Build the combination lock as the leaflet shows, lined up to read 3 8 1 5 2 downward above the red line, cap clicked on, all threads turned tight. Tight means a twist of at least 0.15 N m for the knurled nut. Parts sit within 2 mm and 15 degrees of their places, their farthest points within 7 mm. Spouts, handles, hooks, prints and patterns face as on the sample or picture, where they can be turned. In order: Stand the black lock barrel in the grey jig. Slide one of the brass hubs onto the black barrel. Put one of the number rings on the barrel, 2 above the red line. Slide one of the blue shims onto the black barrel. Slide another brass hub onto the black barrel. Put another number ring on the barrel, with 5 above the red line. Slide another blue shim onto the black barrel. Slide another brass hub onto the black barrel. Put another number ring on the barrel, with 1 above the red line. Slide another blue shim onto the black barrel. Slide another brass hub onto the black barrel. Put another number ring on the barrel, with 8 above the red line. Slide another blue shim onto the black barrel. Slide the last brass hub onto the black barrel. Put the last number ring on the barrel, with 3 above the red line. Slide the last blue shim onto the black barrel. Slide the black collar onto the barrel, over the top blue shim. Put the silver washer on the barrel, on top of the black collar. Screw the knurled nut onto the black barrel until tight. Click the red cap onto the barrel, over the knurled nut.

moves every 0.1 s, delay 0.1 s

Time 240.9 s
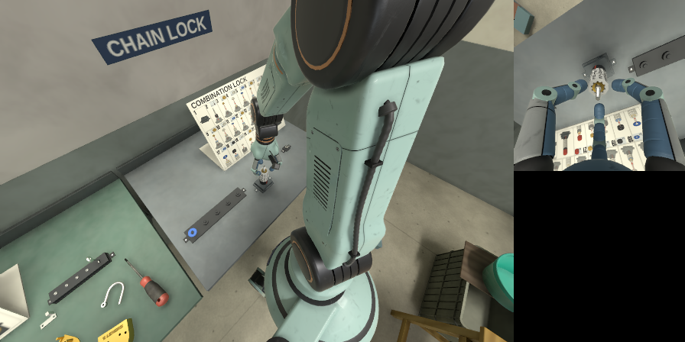C555 R507636350500600500402500518042t500471647i525515647m475515647e523510294

R500481500
R498477497500501500500
R493479494500502500500
R482491486500504500500
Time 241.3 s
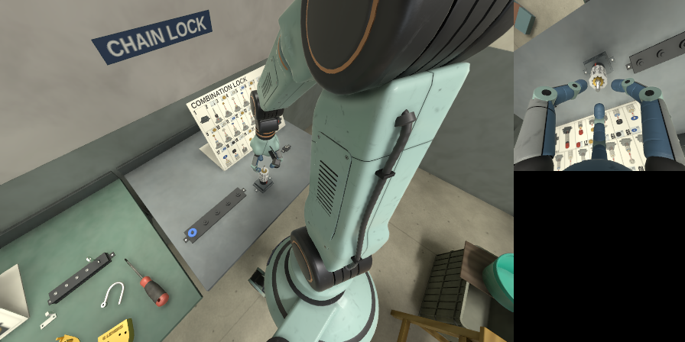C555 R506628349500600500402500519042t500471647i525514647m475515647e525508287

R472506477500506500500
R463516470500507500500
R459520466500508500500
R457521464500508500500
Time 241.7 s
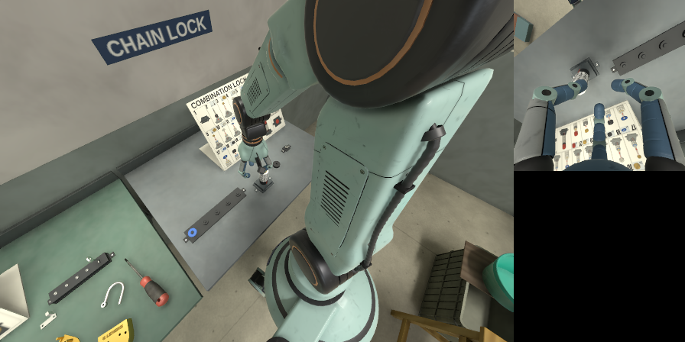C555 R493631339500600501404500528042t500471647i525514647m475515647e522508286

R456522464500508501500
R456523463499508501500
R455523463499508501500
R455522463500508501500
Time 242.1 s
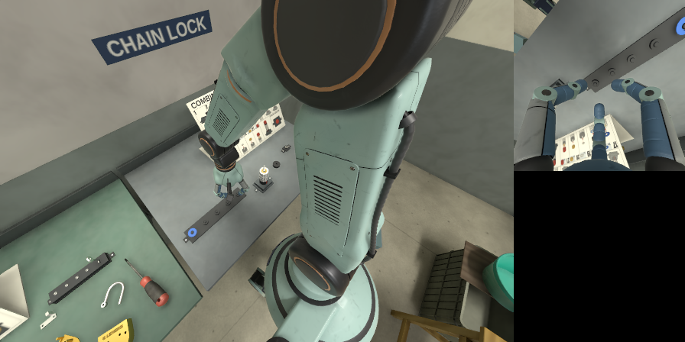C555 R476639325501600501408501538042t500471647i525514647m475515647e516510289

R456522463500508501500
R455522463499508501500
R457522465499507502500
R463519469499506502500
